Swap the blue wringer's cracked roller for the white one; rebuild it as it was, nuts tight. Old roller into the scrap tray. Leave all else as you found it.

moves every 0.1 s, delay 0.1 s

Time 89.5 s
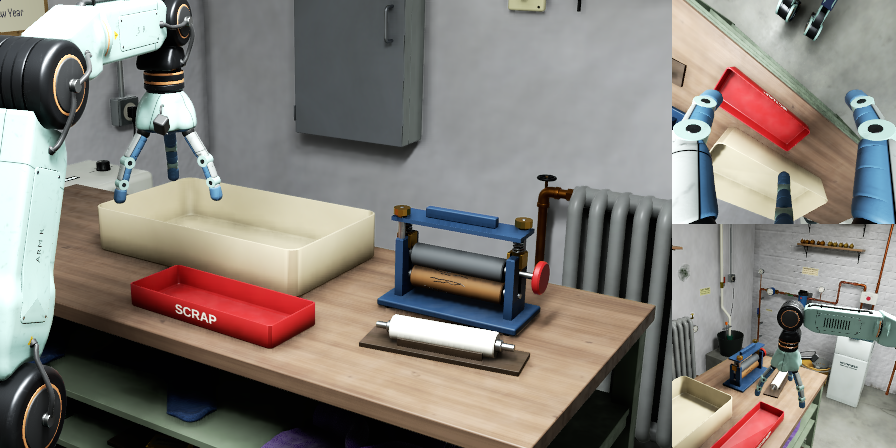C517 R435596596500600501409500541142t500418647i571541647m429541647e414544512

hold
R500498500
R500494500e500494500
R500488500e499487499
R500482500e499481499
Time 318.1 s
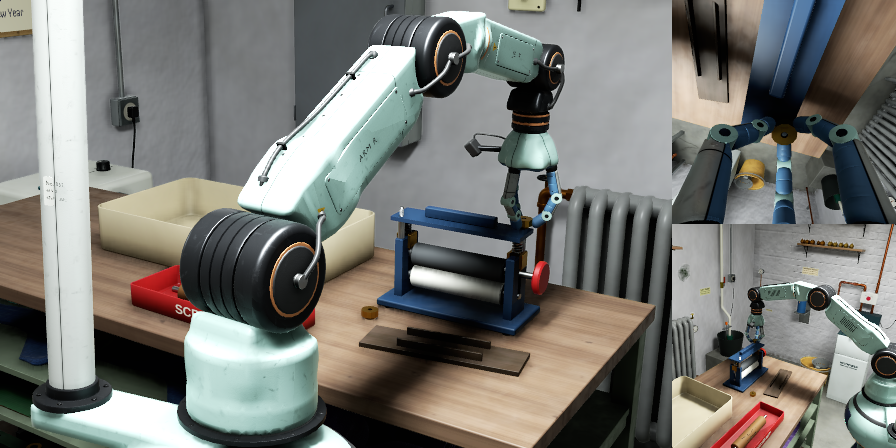C517 R577616617500600500576500565023t500481646i517510646m483510646e526541549

R500499500500553500500
R500499500500554500500
R500499500500554499500t500513494i484494493m514492493
R500499500500554499500
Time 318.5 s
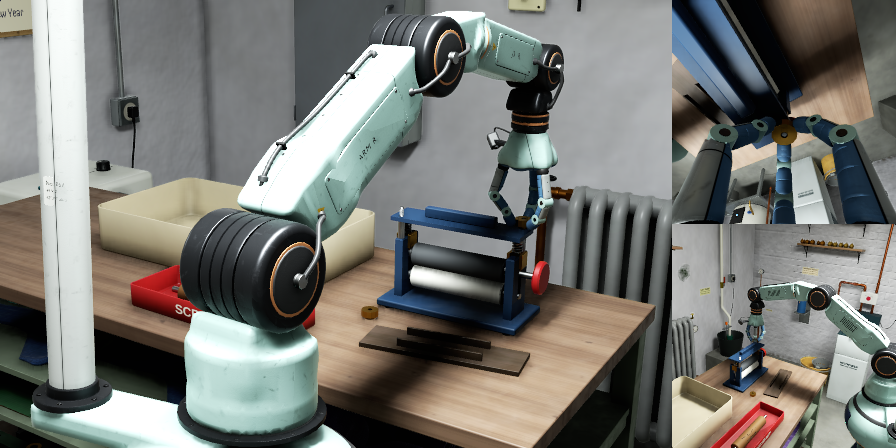C517 R577616617500600500599500488023t500481646i517510646m483510646e526541549

R500499500500554500500
R501499500500555500500
R501500499500553500500
R500500499500554499500
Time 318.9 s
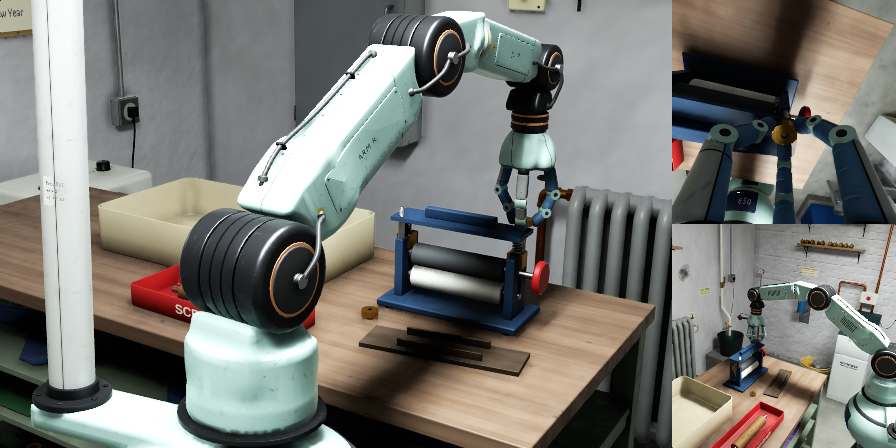C517 R577616618500600500550500413023t500481646i517511646m483510646e526541549

R500499499499554500500
R500499499499554500500
R500499499500551500500
R500499499500531500500
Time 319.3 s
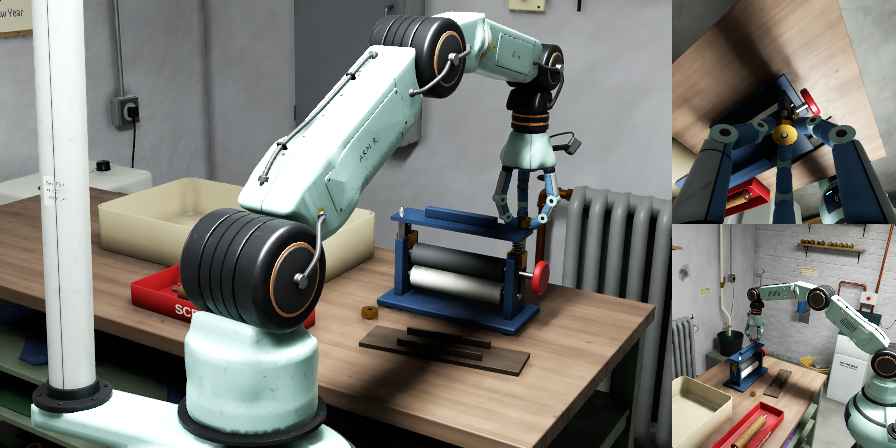C517 R577616618500600500479500402023t500481646i517511646m483510646e526542549

R500499499500511500500
hold
hold
R499499499500499500500t500510495i489495494m511494494
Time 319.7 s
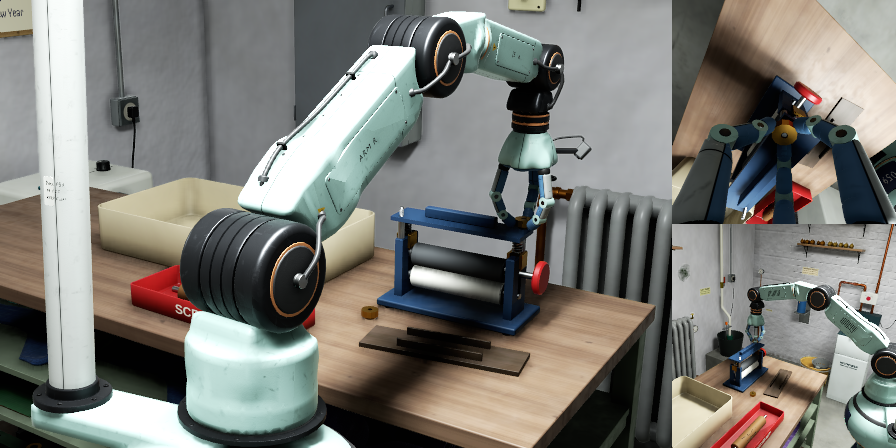C517 R577616618500600500453500412023t500481646i516511646m483510646e526541549

R499499499500497500500t500503498i496498498m504498498
R499499499500491500500t500499500i501501500m499501500
R500499500500483500500t500497500i503502500m497502500
R500500500500468500500t500496500i504502500m496503500
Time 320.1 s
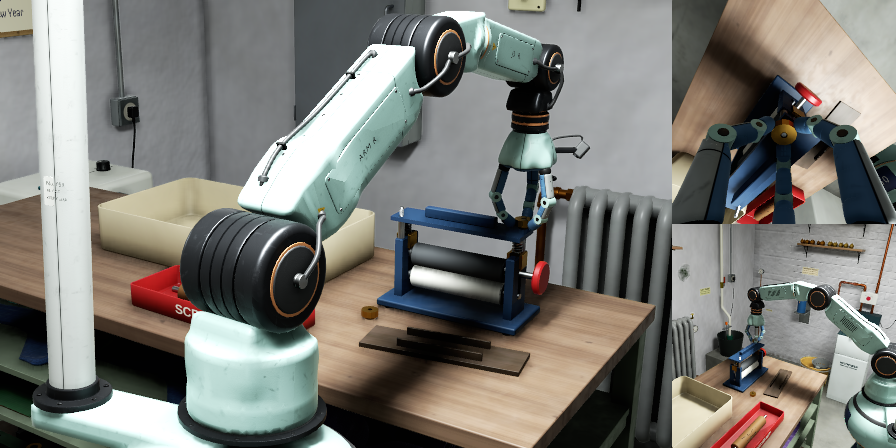C517 R577616617500600500462500408026t500479647i518512646m481510646e526541549

R500500500500453500500
R500500500500447500500m499501500
R500500500500446500500t500498500i502500500
R499500500500445500500m500500501
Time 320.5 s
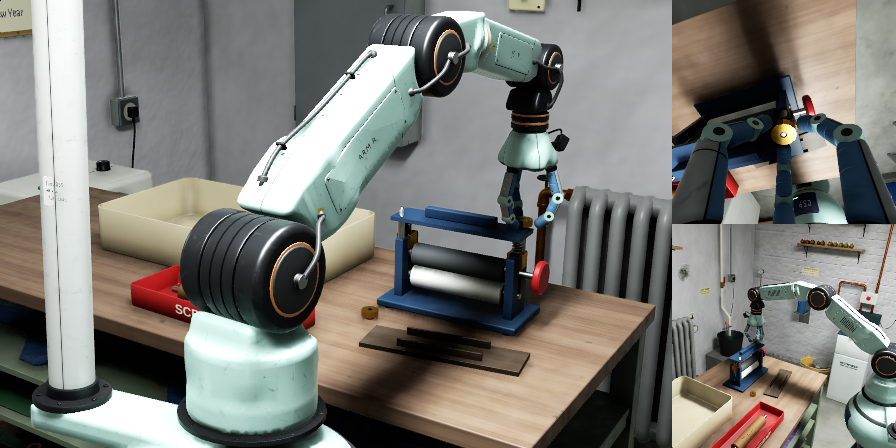C517 R577616617501600500530500405034t500476646i521513646m478513646e526541549

R499500500500445500500
R500500500500447501500m499500500
R501500500500445501500
R501500500500446500500
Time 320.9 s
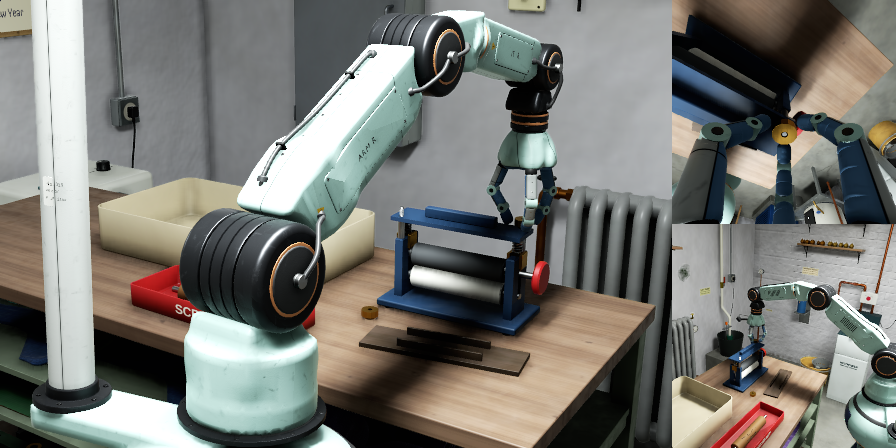C517 R577616617500600500591500458035t500474646i522513646m478513647e526541549

R500500500500445500500
R499500500500446500500
R500500500500445501500
R500500500500446501500
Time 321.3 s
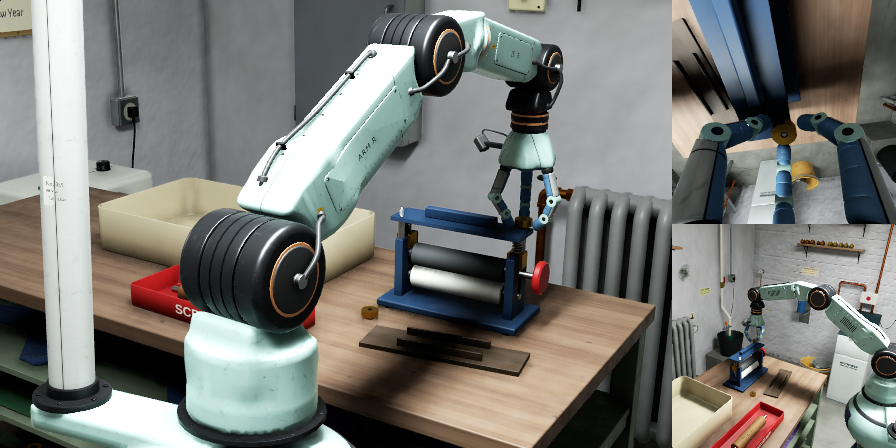C517 R577616617500600500592500539035t500474646i522513646m477513646e525541549

R500500500500446500500
R500500500500445500500
R500500500500446500500
R500500500500445501500
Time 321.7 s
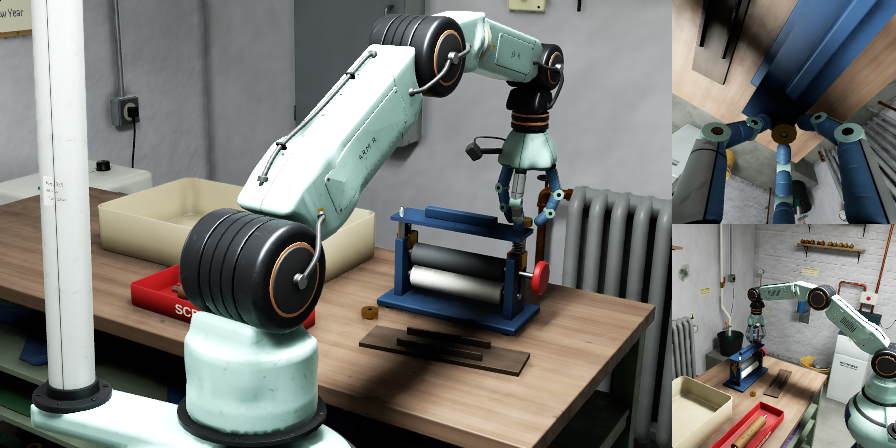C517 R577616617500600500534500594035t500474646i522513646m477513646e526541549

R500500500500445501500
R500500500500445500500
R500500500500445500500
R500500500500446500500
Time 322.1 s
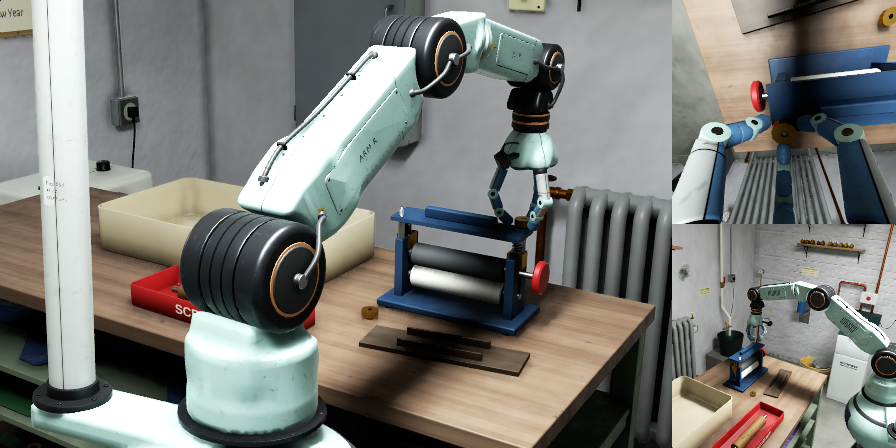C517 R577615617500600500452500588035t500474646i521513646m477513646e526542549

R500500500500446500500
R500500500500445500500
R500500500500445500500
R500500500500446501500
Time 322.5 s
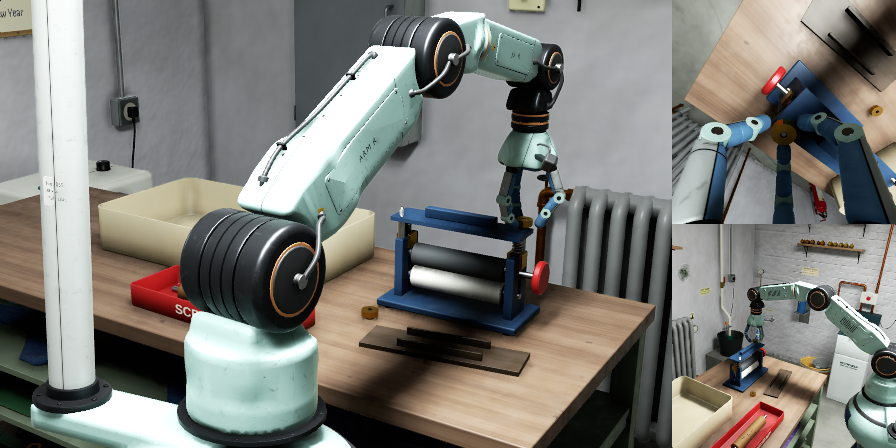C517 R577616617500600499403500524035t500474646i522513646m477513646e526542549

R500500500500446501500
R500500500501446500500
R500500500501450500500
R500500500500469500500
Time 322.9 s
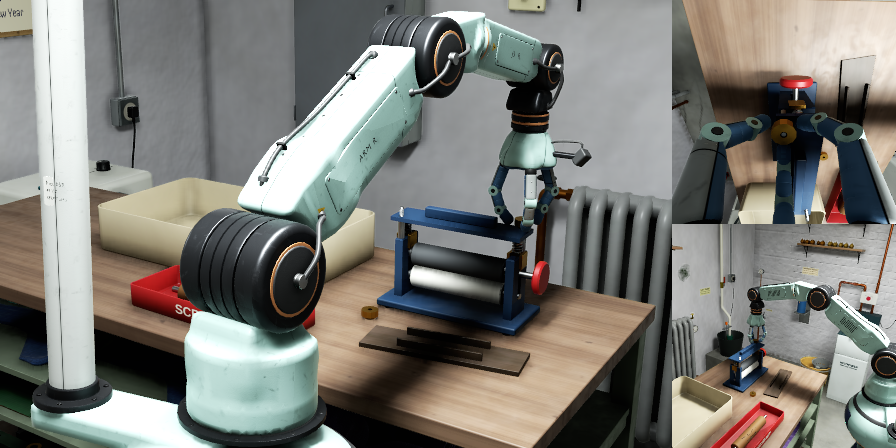C517 R577616617500600500421500438035t500474646i522513646m477513646e526541549

R500500500500489500500
R500500500500498500500
hold
Rt500504500i497498500m504499500
hold
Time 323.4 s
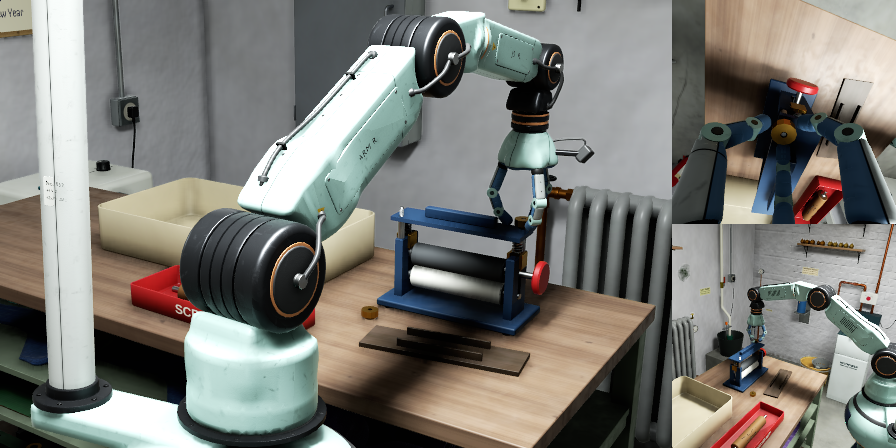C517 R577616617500600500428500431035t500474646i522513646m477512646e526541549

Rt500504500i497498500m504499500
Rt500504500i496498500m504498500
Rt500499500i497498500m504498500
Rt500499500i496498500m499500500
Rt500505498i495497498m505497497
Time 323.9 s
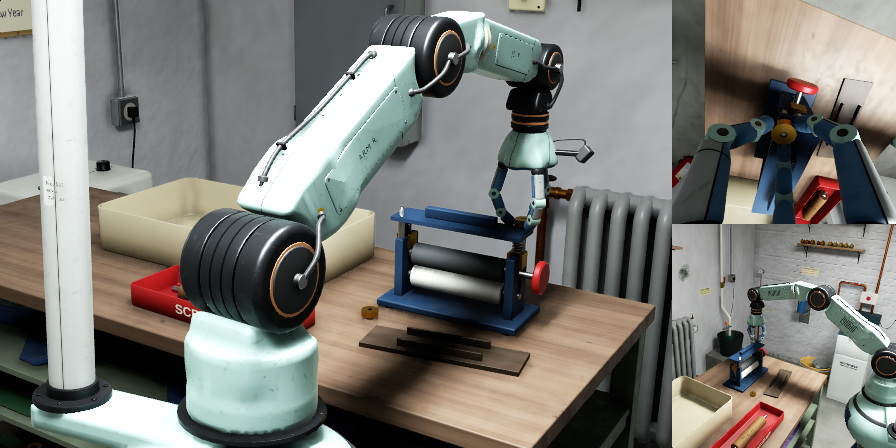C517 R577616617500600500428500431028t500477647i518511647m481511647e526541549

Rt500511496i489494494m512493494
R500500500500502500500i489494494
R500500500500509500500
R500500500500519500500
R500500500500534500500
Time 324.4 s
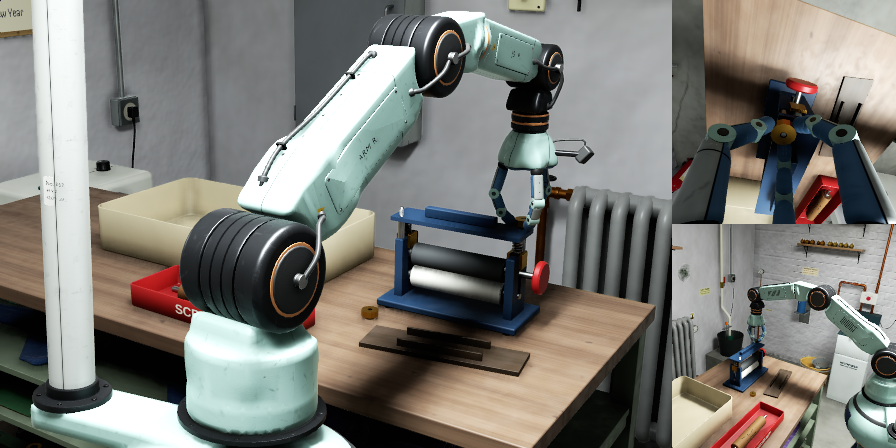C517 R577616617500600500424500436025t500479646i517510646m482511646e526541549

R500500500500547500500
R500500500500554500500t500509496i488495494m511492494
R500499500500554500500t500510495i487494493m512491493
R500499500499553500500t500512495i485493493m514490493
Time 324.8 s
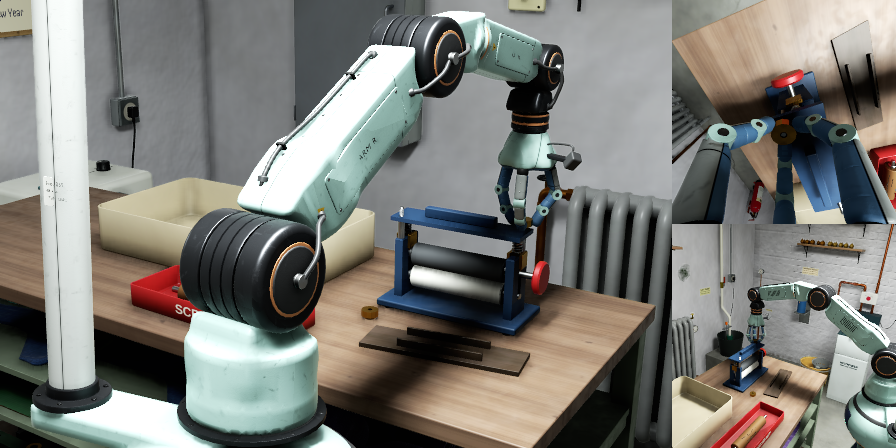C517 R577616617500600500400500496024t500480646i517509646m483511646e526541549

R500500500499555500500i484493492m514489492
R500499500500554499500t500512495
R500499500500554499500
R500499500500554500500
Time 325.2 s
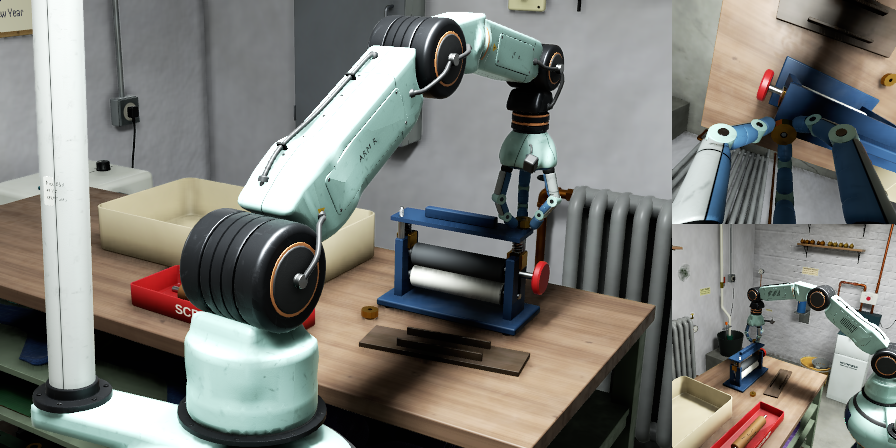C517 R577616617500600500429500570024t500480646i517509646m483511646e526541549

R500499500500554500500
R500499499500555500500
R500499499500555500500
R500499500500554500500
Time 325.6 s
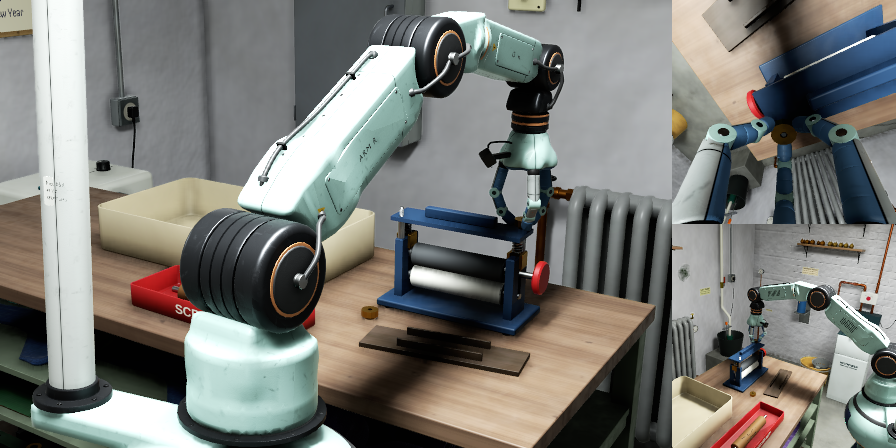C517 R577616617500600500503500600024t500480646i517509646m483511646e526541549

R500499500500555500500i483494492
R500499499500555500500
R500499499500555500500
R500499500500554500500
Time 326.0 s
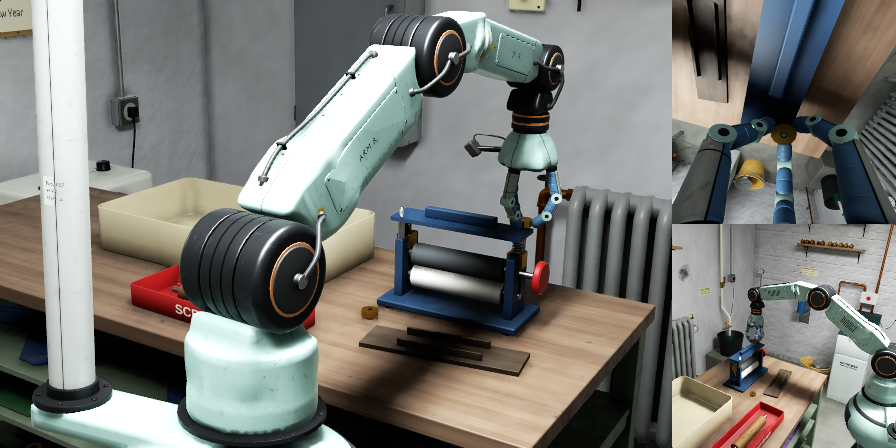C517 R577616617500600500576500565024t500480646i517510646m483511646e526541549

R500499499500554499500
R500499499499554499500
R500499500500554500500
R500499500500555500500
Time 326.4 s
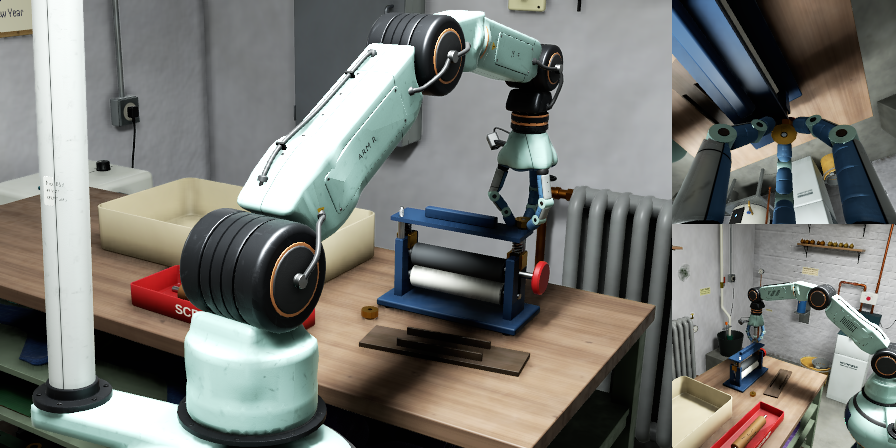C517 R577616617500600500599500488024t500480646i517510646m483510646e526541549

R500499499500554500500
R500499499500553500500
R500499499500553499500
R500499500500554499500
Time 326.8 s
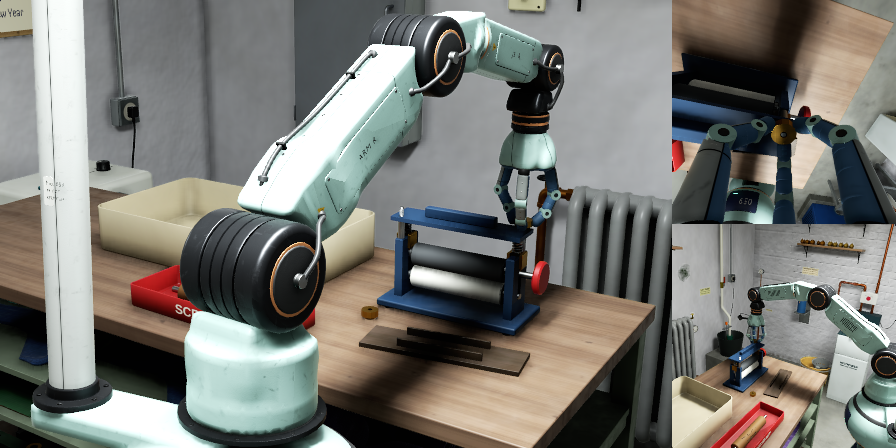C517 R577616617500600500558500418024t500480646i516510646m483510646e526541549

R499499500500554500500
R500499500500553500500
R500499500500550500500
R499499500500531500500
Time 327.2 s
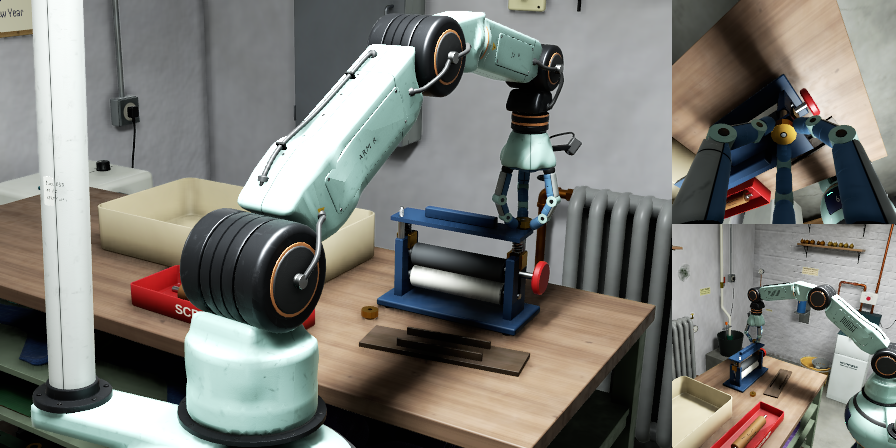C517 R577616617500600500479500402024t500480646i516511646m483510646e526541549

hold
R500499500499501500500
hold
R500499500500500500500i485492492m515491492
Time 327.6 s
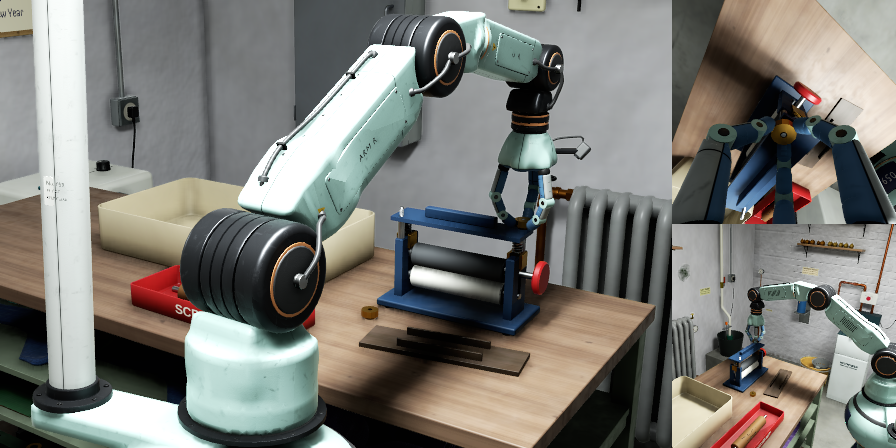C517 R577616617500600500453500411024t500480646i516511646m483510646e526542549

Rt500509496i489494495m511493495
Rt500503499i496498499m504498499
R500499500500498500500t500499500i501501500m499500500
R500499500500492500500t500497500i502502500m497501500
R500500500500483500500t500496499i503502499m497501499
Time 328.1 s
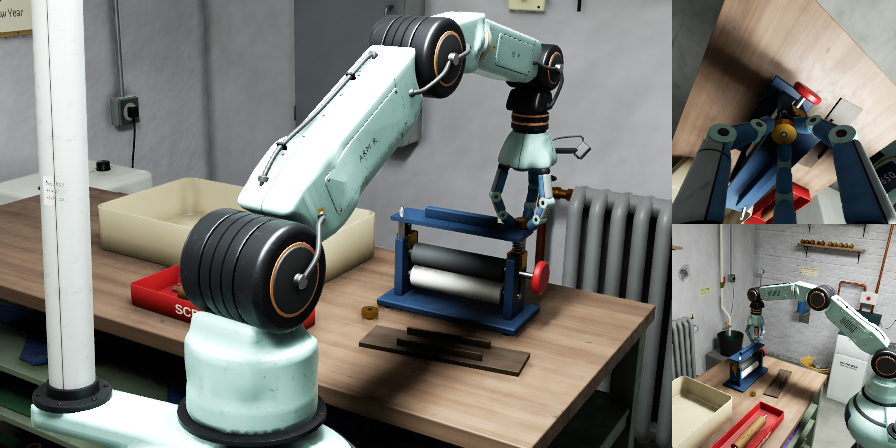C517 R577616617500600500456500410027t500479647i518511647m481511647e526542549

R499500500500467500500t500497500
R499500500500453500500i502501500
R500500500500447501500i502500500m499501500
R500500500500447501500t500499500i502500501m499501501
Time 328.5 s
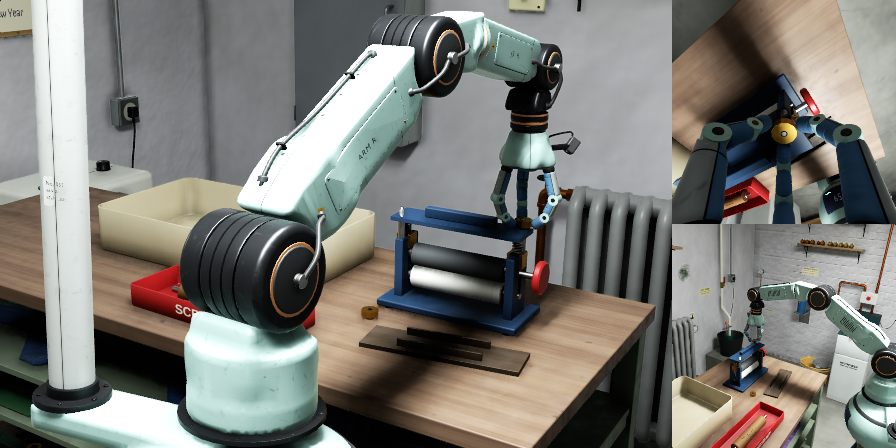C517 R577616617501600500501500400032t500475646i520513646m479512646e525541549

R501500500501446500500m499501501
R500500500501446500500
R500500499500447500500i501500500
R500500500500445500500
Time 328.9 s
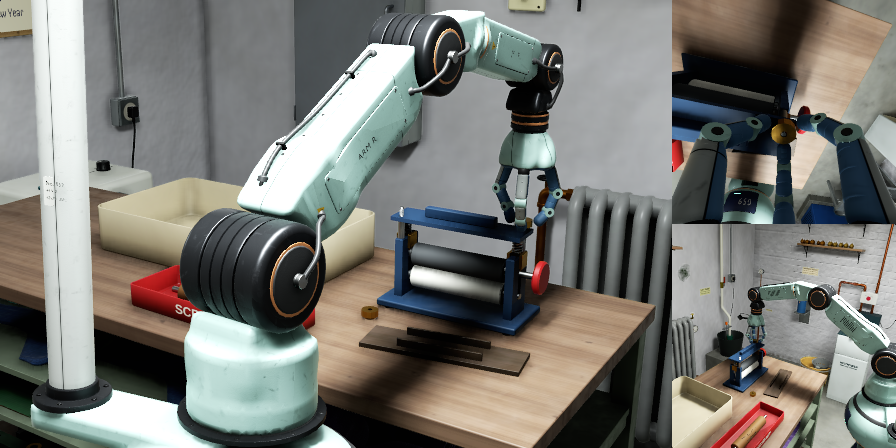C517 R577616617500600501573500432035t500474646i522513647m478513647e525541549

R500500500500445501500
R500500500500445501500
R500500500500446500500
R500500500500446500500
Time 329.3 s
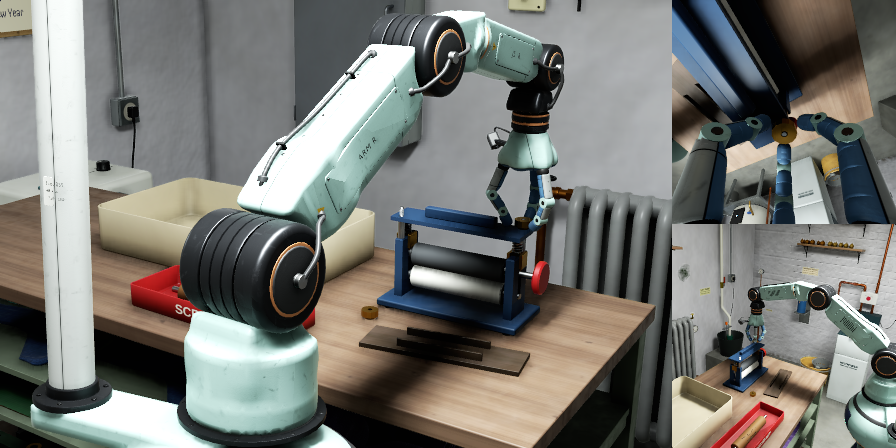C517 R577616617500600501600500509035t500474646i522513647m478513647e526541549

R500500500500445500500
R500500500500446500500
R500500500500446500500
R500500500500445501500
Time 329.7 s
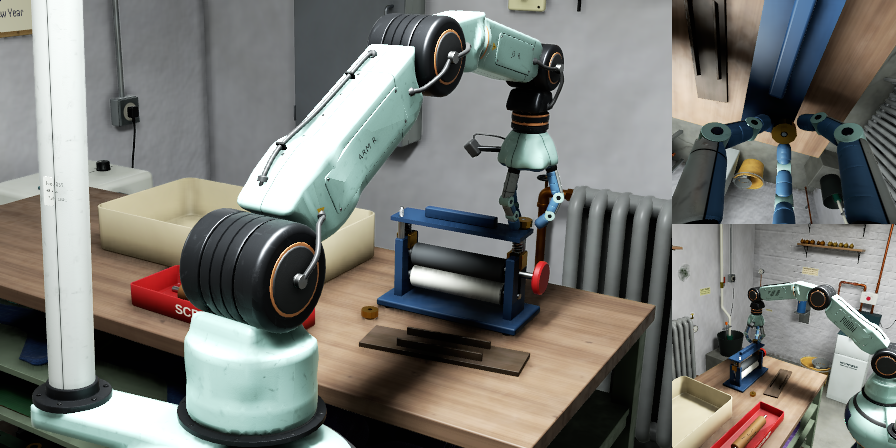C517 R577616617500600500552500585035t500474646i522513647m478513647e526541549

R500500500500446501500
R500500500500446500500
R500500500500446500500
R500500500500446500500
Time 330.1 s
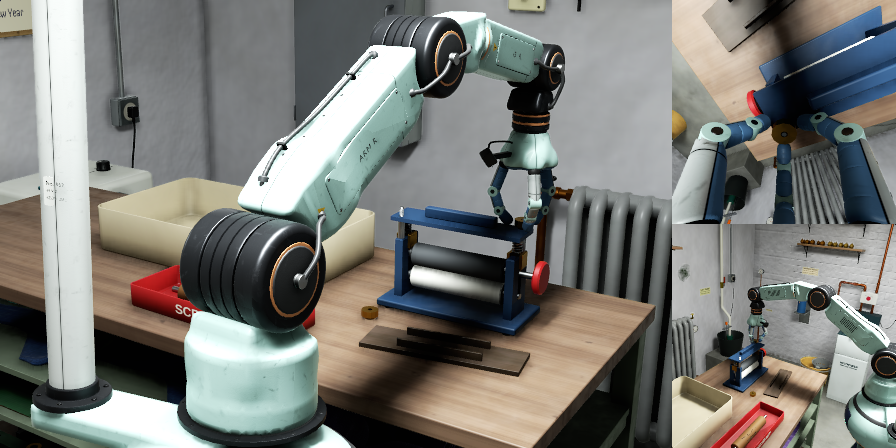C517 R577616617499600500482500598035t500474646i522513647m478513647e526541549

R500501500500445500500
R500500500500446500500
R500500500500446500500
R500500500500446500500
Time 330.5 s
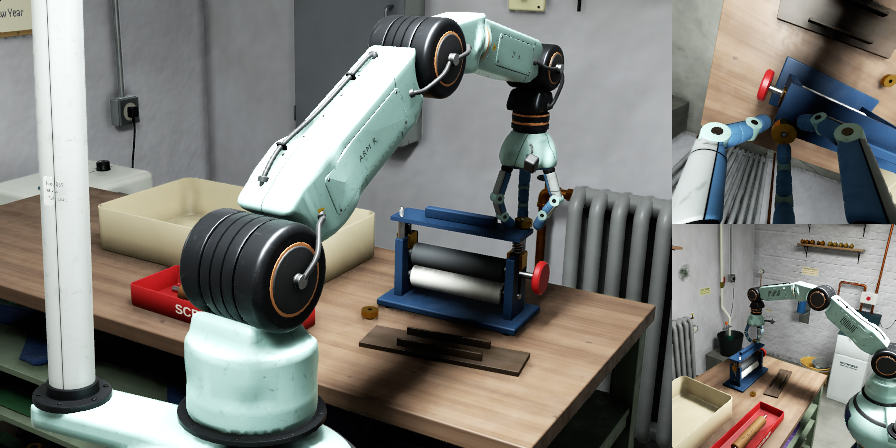C517 R577616617500600500415500553035t500474646i522513646m478513647e526542549

R500499500500445500500
R500499500500445501500
R500500501500445501500
R500501501501449500500
